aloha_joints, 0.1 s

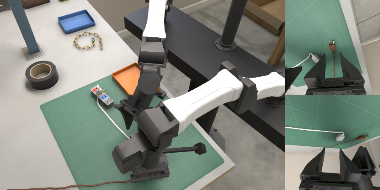R joints 44 52 61 27 110 29, 520 94 74, 68 18 -71, -17 98 9, 46. L joints 8 68 25 83 84 -20, 541 232 59, 5 -11 -99, 48 88 -7, 44. Camera 787 445 783, -41 -48 -77, -77 64 1
[0.138, 1.181, 0.441, 1.456, 1.471, -0.355, 0.59, 0.770, 0.905, 1.063, 0.465, 1.917, 0.510, 0.61]

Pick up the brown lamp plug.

[0.137, 1.185, 0.499, 1.382, 1.464, -0.345, 0.59, 0.771, 0.905, 1.063, 0.465, 1.917, 0.510, 0.60]
